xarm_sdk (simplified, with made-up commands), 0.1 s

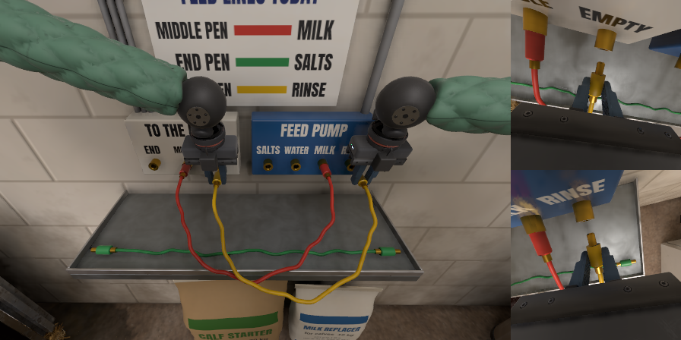R 584 -234 1024, 21 1 -98, 5 -100 0, 20. L 566 121 1024, 21 1 -98, 4 -100 0, 20. Camera 147 3 1357, 81 5 -59, 6 -100 0
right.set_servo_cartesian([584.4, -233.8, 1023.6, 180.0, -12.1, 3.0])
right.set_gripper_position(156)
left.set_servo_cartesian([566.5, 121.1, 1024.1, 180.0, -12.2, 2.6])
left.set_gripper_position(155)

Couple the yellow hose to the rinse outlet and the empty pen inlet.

right.set_servo_cartesian([585.5, -233.7, 1023.1, 179.9, -11.9, 3.0])
right.set_gripper_position(1)
left.set_servo_cartesian([567.7, 121.6, 1023.3, 180.0, -12.0, 2.7])
left.set_gripper_position(1)
